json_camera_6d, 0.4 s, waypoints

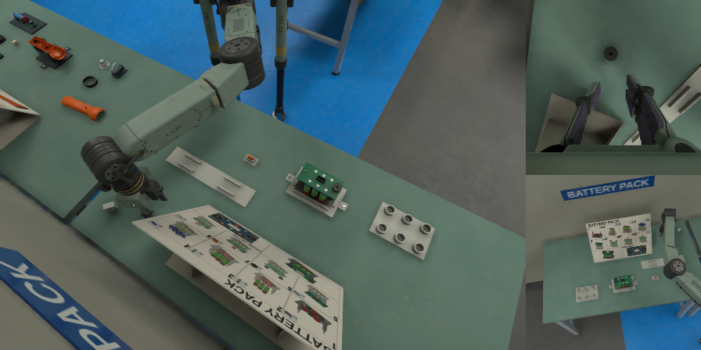R -287 82 743, 2 45 89, 6 -89 45, 42. Base. Camera 757, -3 -44 -90
{"arm": {"position": [-0.287, 0.082, 0.743], "rotation": [-0.998, -0.042, 0.047, 0.058, -0.893, 0.446], "gripper": 0.042}, "base": [0.000, 0.000, 0.000]}

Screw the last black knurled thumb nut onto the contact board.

{"arm": {"position": [-0.307, 0.083, 0.743], "rotation": [-0.900, 0.400, -0.173, -0.435, -0.800, 0.413], "gripper": 0.042}, "base": [0.000, 0.000, 0.000]}
